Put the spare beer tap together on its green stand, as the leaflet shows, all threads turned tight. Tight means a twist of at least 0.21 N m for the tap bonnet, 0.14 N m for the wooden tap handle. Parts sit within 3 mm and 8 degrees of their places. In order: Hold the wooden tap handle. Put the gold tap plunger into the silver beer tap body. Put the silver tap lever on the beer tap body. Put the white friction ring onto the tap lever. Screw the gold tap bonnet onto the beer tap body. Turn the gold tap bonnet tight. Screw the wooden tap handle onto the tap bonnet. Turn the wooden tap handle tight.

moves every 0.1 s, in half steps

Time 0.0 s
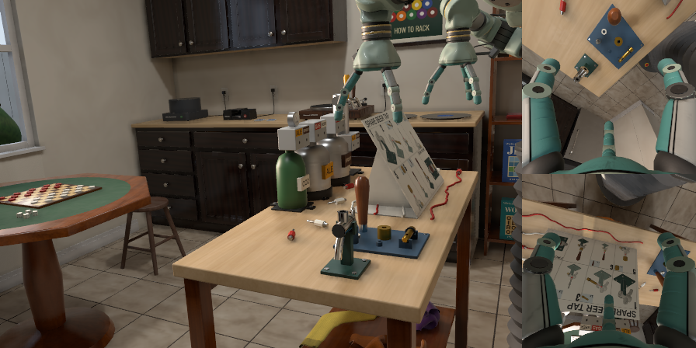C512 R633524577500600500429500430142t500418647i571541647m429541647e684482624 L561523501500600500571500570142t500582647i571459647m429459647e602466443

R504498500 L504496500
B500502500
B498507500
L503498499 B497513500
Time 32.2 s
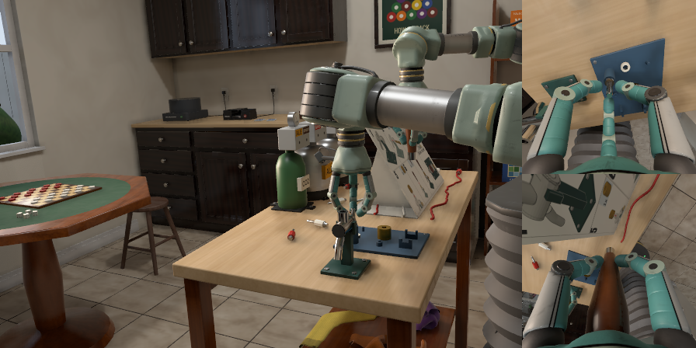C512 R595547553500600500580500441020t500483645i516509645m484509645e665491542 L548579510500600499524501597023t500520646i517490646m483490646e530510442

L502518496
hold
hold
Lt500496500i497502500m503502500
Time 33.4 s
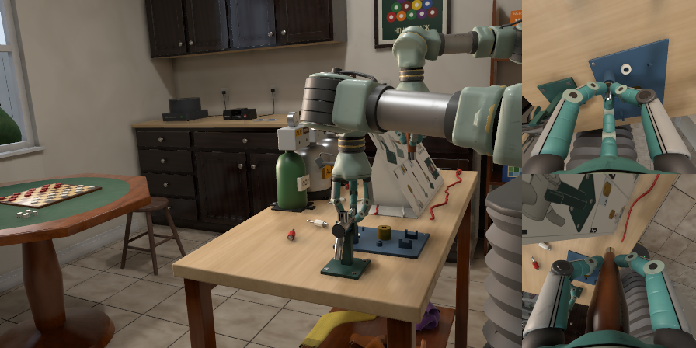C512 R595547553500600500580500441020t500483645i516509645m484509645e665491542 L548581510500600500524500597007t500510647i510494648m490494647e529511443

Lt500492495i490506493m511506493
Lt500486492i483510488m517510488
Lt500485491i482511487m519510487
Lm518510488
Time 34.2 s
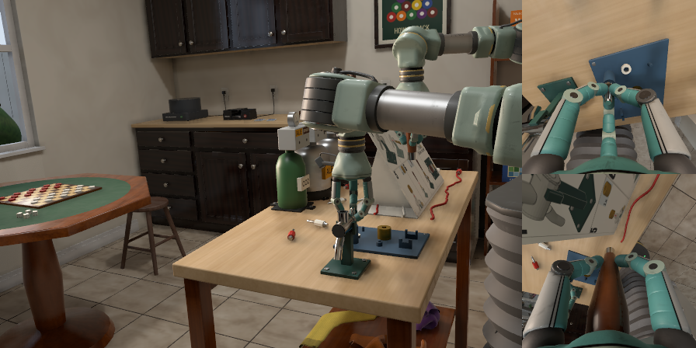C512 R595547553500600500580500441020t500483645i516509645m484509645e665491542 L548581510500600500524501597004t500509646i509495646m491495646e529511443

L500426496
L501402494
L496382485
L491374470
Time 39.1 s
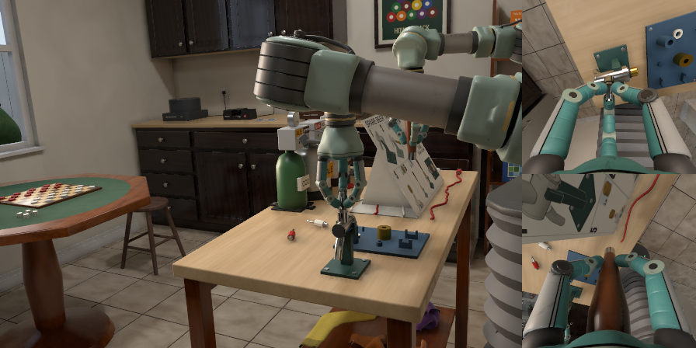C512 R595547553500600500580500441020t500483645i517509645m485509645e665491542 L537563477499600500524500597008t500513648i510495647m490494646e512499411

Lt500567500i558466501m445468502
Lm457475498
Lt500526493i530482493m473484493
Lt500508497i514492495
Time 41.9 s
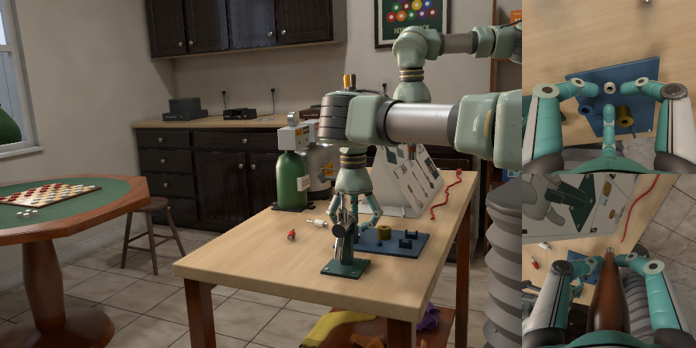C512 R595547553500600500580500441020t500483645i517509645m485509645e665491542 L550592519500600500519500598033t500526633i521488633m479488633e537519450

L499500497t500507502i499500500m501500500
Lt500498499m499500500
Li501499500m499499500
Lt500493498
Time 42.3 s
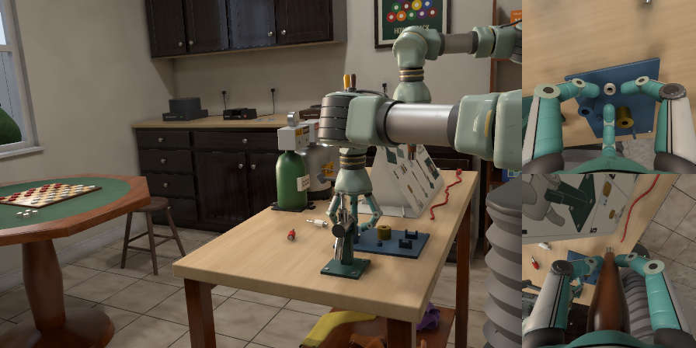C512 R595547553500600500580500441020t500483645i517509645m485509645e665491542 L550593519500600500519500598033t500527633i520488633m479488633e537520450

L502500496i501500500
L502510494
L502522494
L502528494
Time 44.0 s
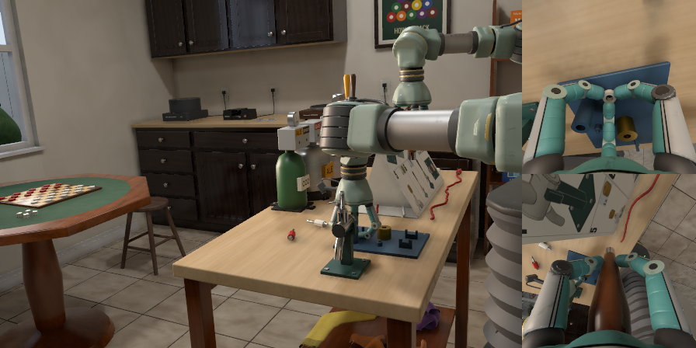C512 R595547553500600500580500441020t500482645i516509645m485509645e665491542 L550599519500600500519500598016t500517632i514492631m486492631e537524450

hold
Lt500496499i495503498m505503498
hold
hold
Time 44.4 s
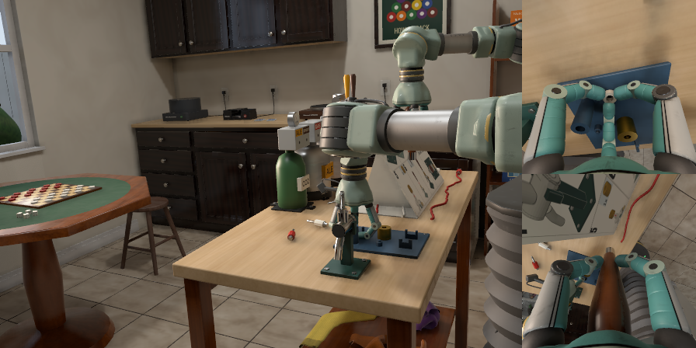C512 R595547553500600500580500441020t500482645i516509645m485509645e665491542 L550599519500600500519500598015t500516631i513493631m487493631e537524450

hold
L500482496
L500458496
L500422496
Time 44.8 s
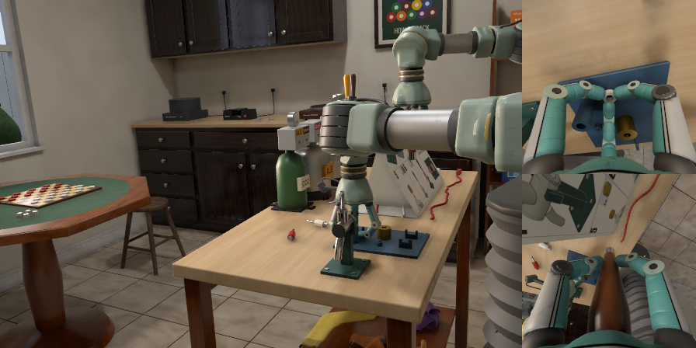C512 R595547553500600500580500441020t500482645i516509645m485509645e665491542 L550597519500600500519500598014t500516631i513493631m487493631e537523450

L501392494500498500500
L497372486500492500500e492426488
L494362473500482500500e485420478
L487362455500470500500e473420462
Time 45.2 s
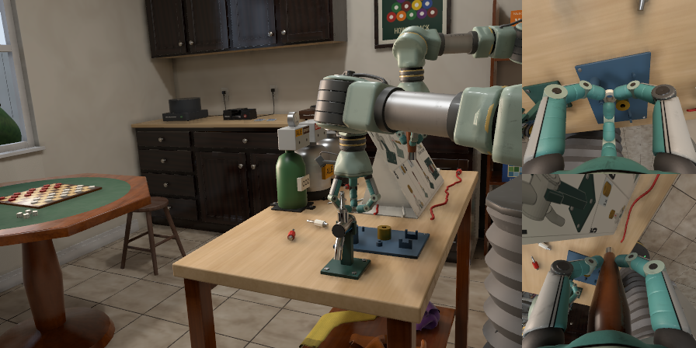C512 R595547553500600500580500441020t500482645i516509645m485509645e665491542 L550579517500600500515500599014t500516631i513493631m487493632e535511448

L480368435500460500500e460424446
L473386410500452500500e446434427
L466406392500450500500
L460432374498448499500m505504496
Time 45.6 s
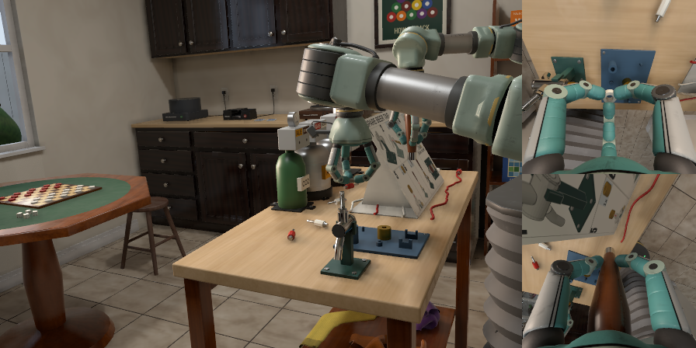C512 R595547553500600500580500441020t500482645i516509645m485509645e665491542 L546560506499600501491499600014t500516631i513493631m487493632e527499437

L459452367499448497500
L459474367498448499500
L463488378500450500500
L472504403498456499500
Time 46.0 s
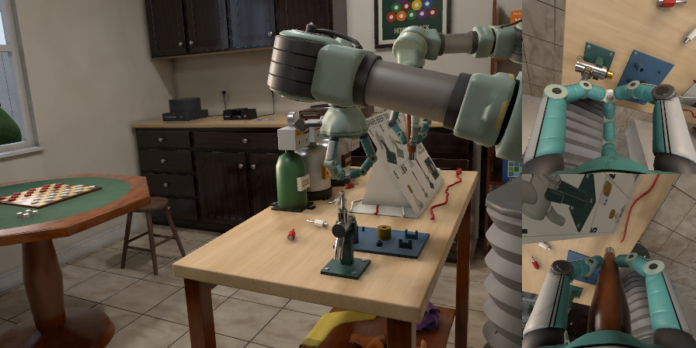C512 R595547553500600500580500441020t500482645i516509645m485509645e665491542 L540554487500600501466499594014t500516632i513493631m487493631e516496418

L481514433498466499500
L490516463498478499500
hold
hold
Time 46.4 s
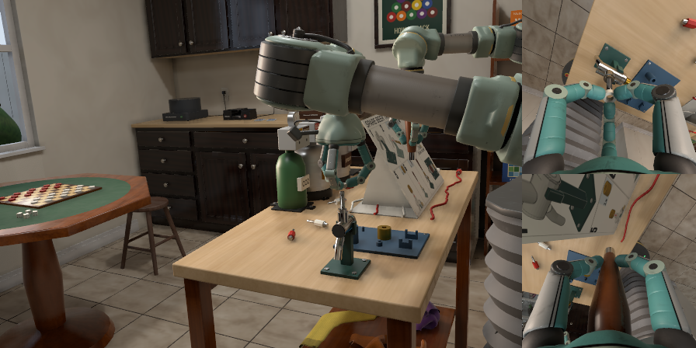C512 R595547553500600500580500441020t500482645i516509645m485509645e665491542 L537557476500600500449500586014t500516632i513493631m487493631e512498410

hold
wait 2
R502496496
L501500498
L499502497
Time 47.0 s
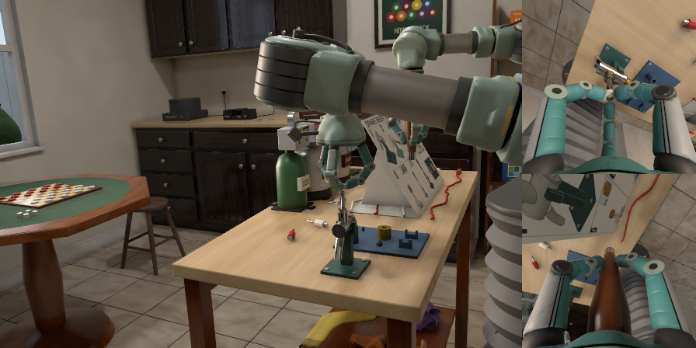C512 R595547553500600500580500441020t500482645i516509645m485509645e665491542 L537557476500600500449500586014t500516632i513493631m487493631e512498411

L499506497
Rt501508497i485491491 L500510496
Rt501508497 L502512496
Rt501507497 L502514496
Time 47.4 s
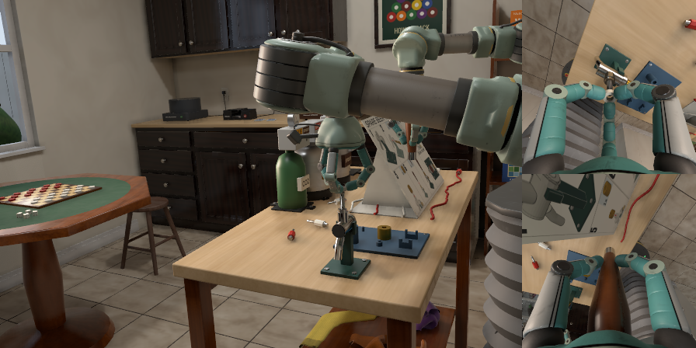C512 R595547553500600500580500441020t500483645i517509645m485509645e665491542 L537558476500600500449500586014t500516632i513493631m487493631e512499410

Rt501507496 L502514496
Rt501507496 L502514496
Rt501508496 L501514498
Rt501508497 L501514498
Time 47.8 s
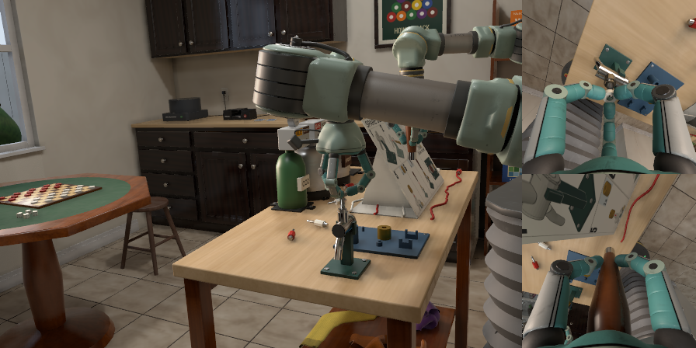C512 R595547553500600500580500441020t500482645i517509645m485509645e665491542 L537561476500600500449500586014t500516632i513493631m487493631e511501411

L501512498
L501512498
L502512496
L502514496
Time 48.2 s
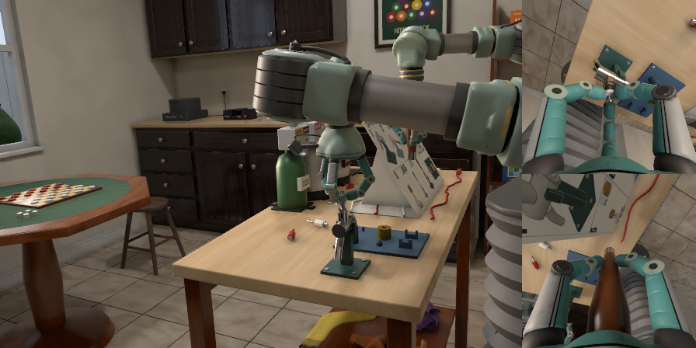C512 R595547553500600500580500441020t500482645i517509645m485509645e665491542 L537563477500600500449500586014t500516632i513493631m487493631e511502411

L502514496
L501514498
L501512498
L501512498
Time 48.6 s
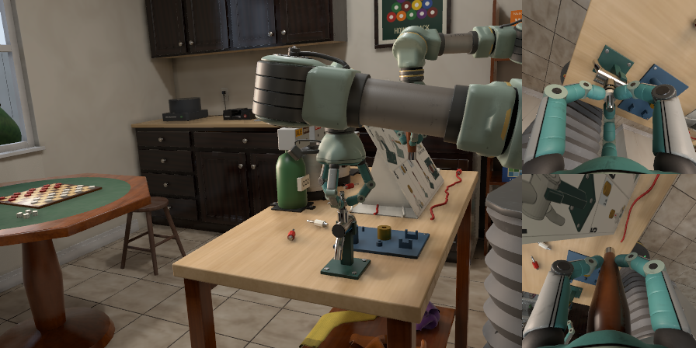C512 R595547553500600500580500441020t500482645i517509645m485509645e665491542 L537566476500600500449500586014t500516632i513493631m487493631e511504411

L501512498
L502510496
hold
hold
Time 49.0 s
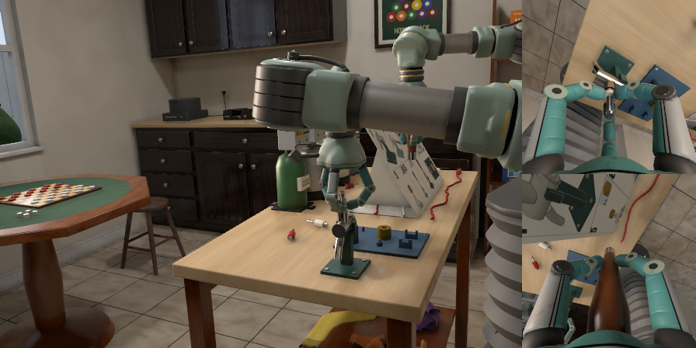C512 R595547553500600500580500441020t500482645i517509645m485509645e665491542 L537568476500600500449500586014t500516631i513493631m487493631e511505411

hold
hold
Lt500496498i496504497m505504497
Lt500499501i499502501m502502501
Lt500513510i513493512m488494512
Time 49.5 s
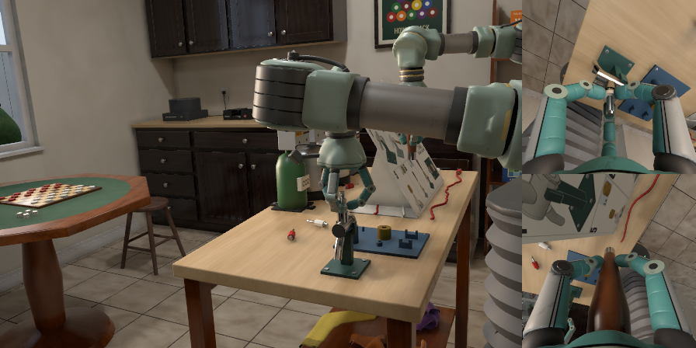C512 R595547553500600500580500441020t500482645i517509645m485509645e665491542 L537568476500600500449500586015t500516632i514494632m487493632e511505411

Lt500538518i536479519m464479519
Lt500557515i547472515m450470515
Lt500552505i543473505m453472504
Lt500529498
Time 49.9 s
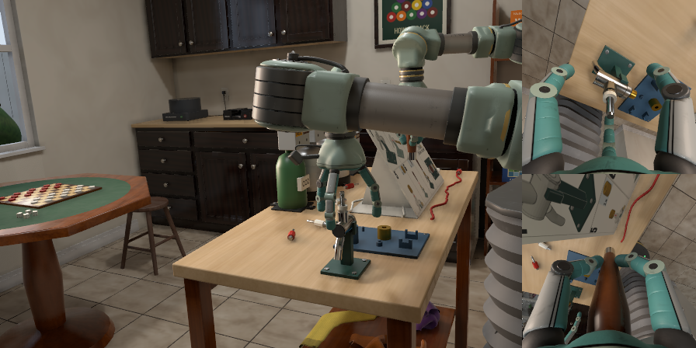C512 R595547553500600500580500441020t500482645i517509645m485509645e665491542 L537568476500600500449500586128t500574649i561465650m437464650e511505411

Lt500514497i515490496m487492496
Lm495497498
Lt500503499
Lt500499500i500500499m501500500
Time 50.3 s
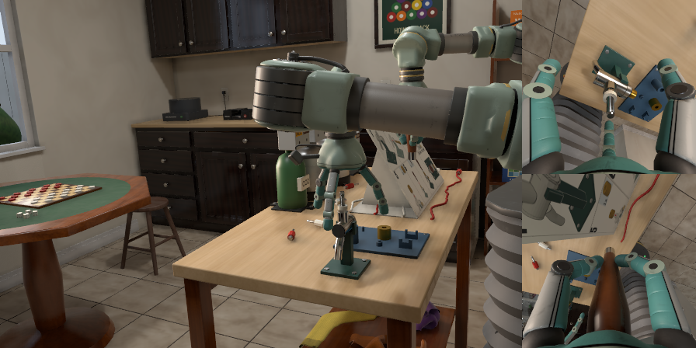C512 R595547553500600500580500441020t500482645i517509645m485509645e665491542 L537568476500600500449500586142t500582647i570459647m429459647e511505411

L501484498t500487500i492505500m509505500
L501466498i490506500m510506500
L507440505502494501500t500489500i490506500m509505500
Rt501508496m510497495 L515420515500486500500t500494499i491506499m509505499
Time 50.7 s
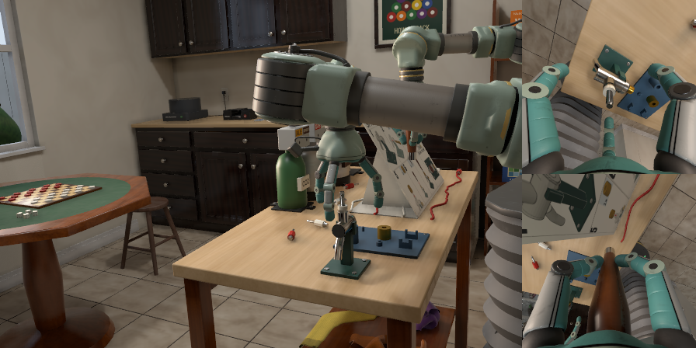C512 R595547553500600500580500441020t500482645i517509645m485509645e665491542 L537563477500600500447500585122t500568647i560465647m440465647e511503411

Rt501508496 L535420539500474500500t500495500i491506500m509505500
Rt501508496 L556438568500464500500t500496500i490506500m509505500
Rt501508496 L575464589500456500500t500494500i489506500m510506500
Rt501508497 L583486601500450500500t500493500i490506500m510506500
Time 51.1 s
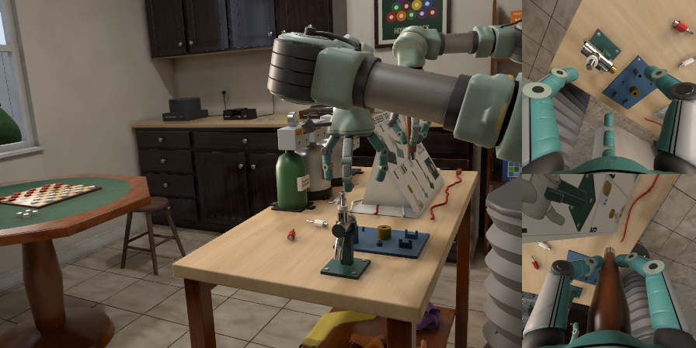C512 R595547553500600500580500441020t500483645i517509645m485509645e665491542 L546553488500600500432500573100t500562647i548473647m451472647e517497420

Rt501507497 L587506602500448500500t500492500i490506500m510506500
Rt501507497 L585522602502448501500t500492500i490506500m510506500
Rt501508496 L580542593502450501500t500492500i490506500m510506500
Rt501508496i484491491 L570564585502450501500t500492500i489506500m510506500
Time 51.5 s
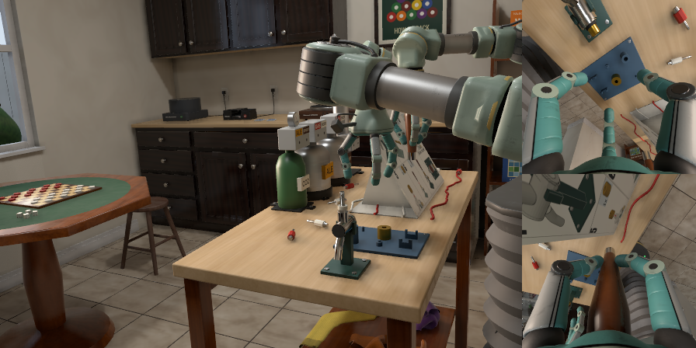C512 R595547553500600500580500441020t500483645i517509645m485509645e665491542 L559557504500600500414500551076t500552647i537479647m463479647e528499438

Rt501508496 L558588568502450501500t500492500i489506500m511506500
Rt501508497 L545606552502450501500t500489500i491505500m510506500
Rt501507497 L531610535502450501500t500488500i495503500m505503500
Rt501507497 L518606519503450499500t500488500i497502500m504502500
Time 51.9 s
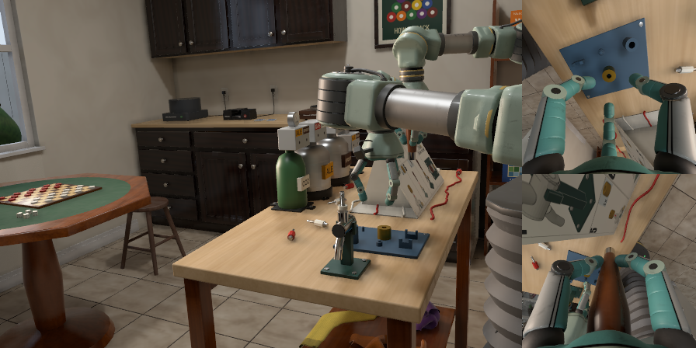C512 R595547553500600500580500441020t500483645i516509645m484509645e665491542 L566574513499600500403499525053t500540647i527485647m472484647e536511449

Rt501508496 L509588508502454501500t500491500i499500500m501501500
Rt501508496 L504568500502462501500t500497498i494503498m507504498
Rt501508496 L503542497500476500500t500495500i499500500m501501500
Rt501507497 Lt500496499i497502499m504502499
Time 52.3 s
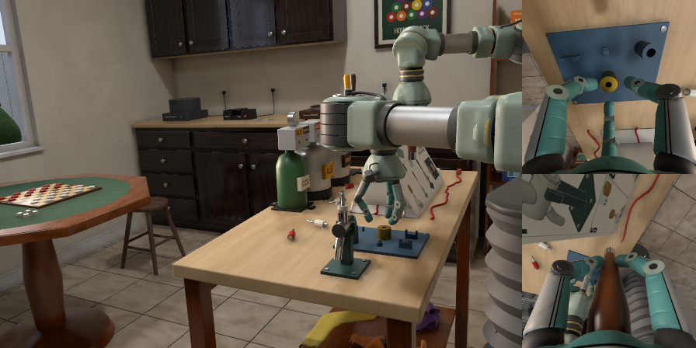C512 R595547553500600500580500441020t500483645i516509645m484509645e665491542 L567585514499600500400499505043t500532646i524486646m476486646e537521450

Rt501507497 Lt500500501i502499501m498499501
Rt501508497 L499498497t500498500
Rt501508496
Rt501508496 Lt500498500m499499500
Rt501508496 L500502496
Rt501507497 L500518496e504528502
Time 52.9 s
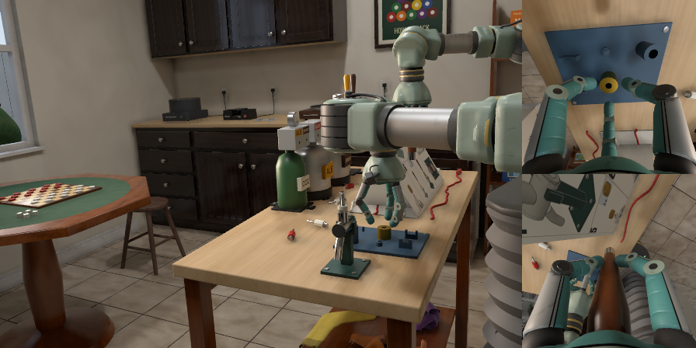C512 R595547553500600500580500441020t500483645i516509645m484509645e665491542 L567586514500600500400500504043t500530647i525485647m475485647e537522450

Rt501507497 L500534496e503536499
Rt501508497 L500540496
Rt501508496 L500536496503498499500
Rt501508496 L502522496
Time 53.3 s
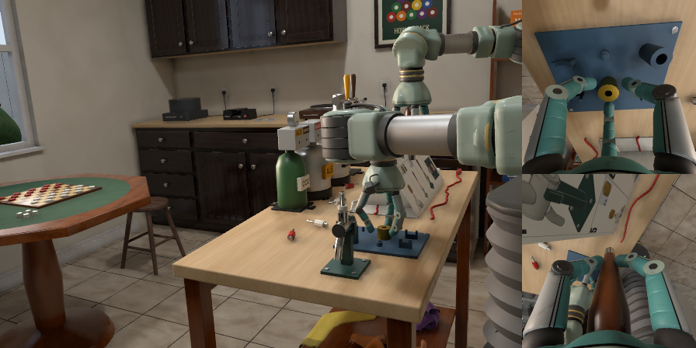C512 R595547553500600500580500441020t500483645i516509645m484509645e665491542 L567592514500600500400500504043t500530647i525485647m474485647e537527450

Rt501508496i485491491
Rt501507497
Rt501507497 Lt500494500i495503500m505503500
Rt501508497 Lt500490500i492505500m508505500
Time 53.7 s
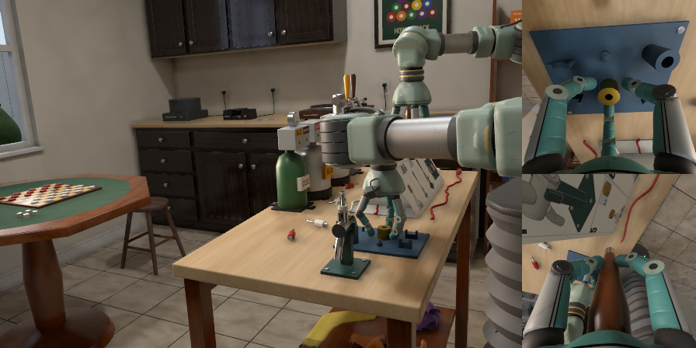C512 R595547553500600500580500441020t500483645i516509645m484509645e665491542 L567593514500600501400500503042t500529647i525486647m475486647e537528450

Rt501508496i484491491m510497496 Lt500495499i493504498m506504498
Rt501508496 Lt500497500i497502500m503502500
Rt501508496
Rt501507496i485491491 Lt500492497i492504497m508504497
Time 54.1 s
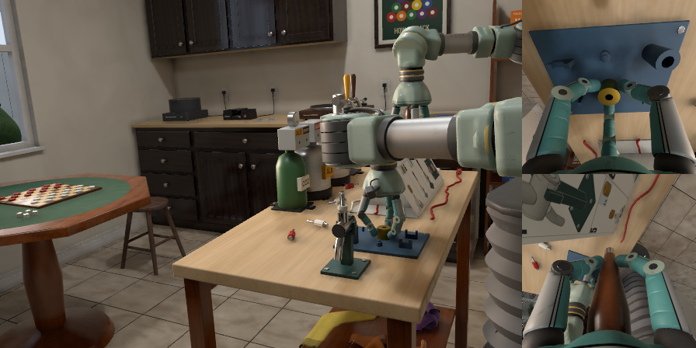C512 R595547553500600500580500441020t500483645i516509645m484509645e665491542 L567593514500600501400500503030t500523647i520489647m480489646e537528450

Rt501507496 Lt500487495i484509493m516509493
Rt501507497 Lt500484493i480511489m520511489
Rt501508497i484491491 Lt500486494
Lt500489495i486509492m515508492
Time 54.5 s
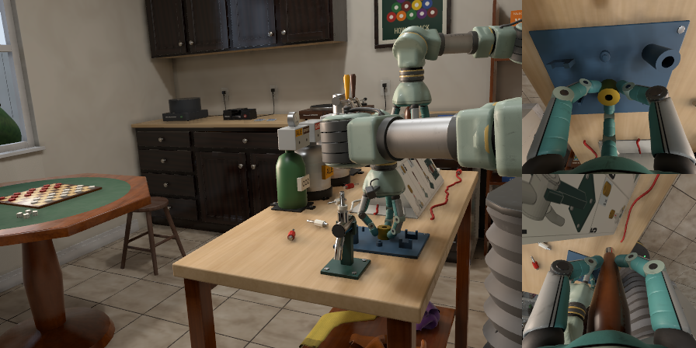C512 R595547553500600500580500441020t500482645i516509645m484509645e665491542 L567593514500600501400500503026t500520646i518489646m482490646e537528450

Lt500491496i488508494m513507494
hold
hold
L500480496
